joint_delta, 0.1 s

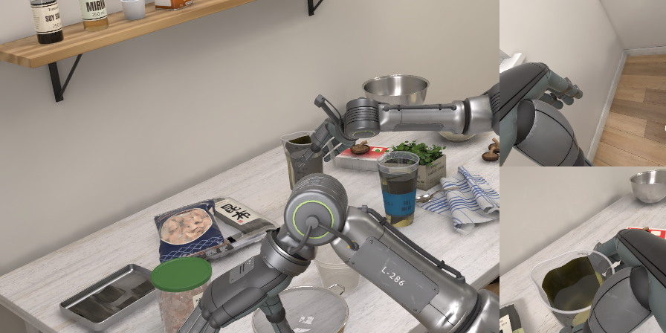R joints 6 37 89 -14 -72 129, 612 -691 153, 68 -19 -70, -26 -97 1, 77, tips 18 8 148, 25 102 149, 4 104 149, -15 100 145, -33 99 130. L joints 34 14 98 10 -94 11, 729 265 268, 0 0 -100, -100 0 0, 114, tips 18 13 147, 25 -124 148, 5 -124 149, -15 -125 145, -33 -123 122. Torso joints 865. Camera 636 1194 935, 6 -92 -39, -99 -2 -10

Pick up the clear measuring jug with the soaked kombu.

R449518608560525418485t502533496i499482499m500489499r500496500l500501500 L500500500500501500500
